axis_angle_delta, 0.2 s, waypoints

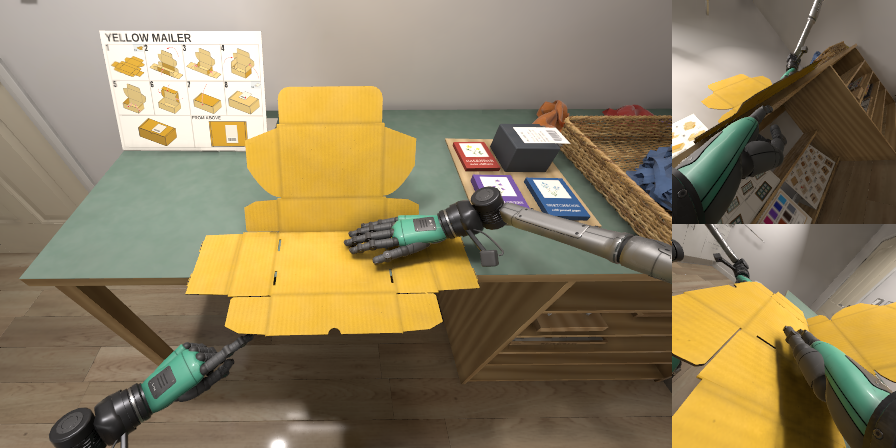R 509 -118 784, -1 32 -95, 3 95 32, 29, tips 56 104 74, 26 143 97, 4 153 102, -17 145 98, -40 121 88. L 320 207 702, 42 -50 -76, -48 58 -66, 0, tips 30 -83 87, 27 -144 97, 5 -40 64, -10 -37 58, -21 -38 55. Base. Head 0 41. Camera 128 0 1318, 68 0 -73, 0 -100 0

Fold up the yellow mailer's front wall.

right position: 0.1 0.1 -1.1; rotation: 0.00 -1.00 0.00 0.5; gripper: 2.9; thumb: 0.0 0.0 0.0; index: 0.0 0.0 0.1; middle: 0.0 -0.1 0.0; little: 0.0 0.2 -0.3
left position: 0.2 -4.8 0.4; rotation: -0.41 -0.40 0.82 1.2; thumb: 0.0 0.1 -0.1; index: 0.0 0.0 0.0; middle: 0.0 0.0 0.0; ring: 0.0 0.0 0.0; little: 0.1 0.0 0.0
base: 0.0 0.0 0.0
